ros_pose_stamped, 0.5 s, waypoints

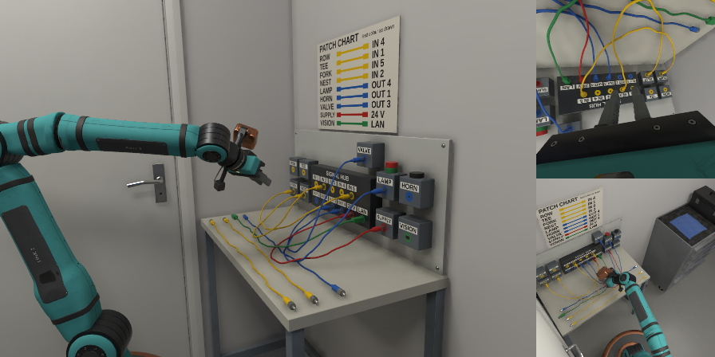R 547 -74 202, 76 28 -58, -34 94 0, 22. Camera 63 -1054 406, 45 88 -18, 89 -46 -3
pose: {position: {x: 0.5474, y: -0.0741, z: 0.2019}, orientation: {x: -0.156, y: 0.876, z: 0.077, w: 0.451}}
gripper: {position: 0.0219}

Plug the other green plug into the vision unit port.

pose: {position: {x: 0.5568, y: 0.0877, z: 0.1549}, orientation: {x: -0.437, y: 0.773, z: 0.230, w: 0.398}}
